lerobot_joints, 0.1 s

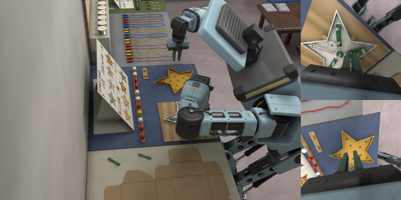R joints 136 80 -95 124 96 -95 -55, 404 -380 121, 1 0 -100, -99 -17 -1, 16. L joints 128 12 -99 123 -90 80 -38, 326 -4 46, 0 0 -100, -51 86 0, 7. Torso joints 325. Base. Camera 569 1186 1222, -1 -74 -67, -100 0 1
{"right_j1.pos": 136.1, "right_j2.pos": 79.8, "right_j3.pos": -95.0, "right_j4.pos": 124.3, "right_j5.pos": 96.5, "right_j6.pos": -95.1, "right_j7.pos": -54.9, "right_grip.pos": 15, "left_j1.pos": 128.0, "left_j2.pos": 11.6, "left_j3.pos": -98.7, "left_j4.pos": 123.4, "left_j5.pos": -89.8, "left_j6.pos": 80.5, "left_j7.pos": -38.4, "left_grip.pos": 6, "t1.pos": 324.5, "forward.pos": 0.0, "left.pos": 0.0, "turn_left.pos": 0.0}

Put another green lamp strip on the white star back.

{"right_j1.pos": 136.2, "right_j2.pos": 79.8, "right_j3.pos": -95.0, "right_j4.pos": 124.4, "right_j5.pos": 96.5, "right_j6.pos": -95.1, "right_j7.pos": -54.9, "right_grip.pos": 15, "left_j1.pos": 128.1, "left_j2.pos": 12.3, "left_j3.pos": -99.5, "left_j4.pos": 127.0, "left_j5.pos": -95.0, "left_j6.pos": 79.0, "left_j7.pos": -35.1, "left_grip.pos": 0, "t1.pos": 324.5, "forward.pos": 0.0, "left.pos": 0.0, "turn_left.pos": 0.0}
